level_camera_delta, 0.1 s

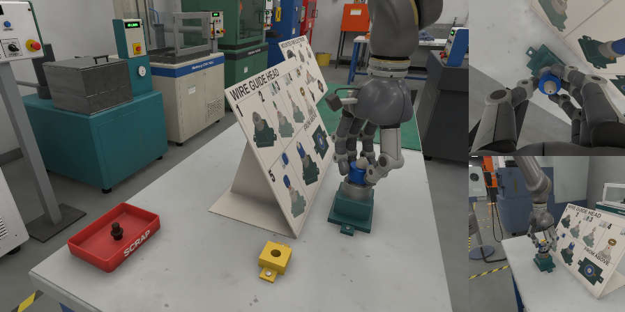R 250 275 488, 0 100 0, -20 0 98, 37, tips 0 -26 175, 30 16 175, 0 34 179, -30 15 175. Base. Camera 1236, 0 46 89, 100 0 0

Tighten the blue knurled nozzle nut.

R496500501500554500485t500519493i500499499m500479495r500500500 B500500500
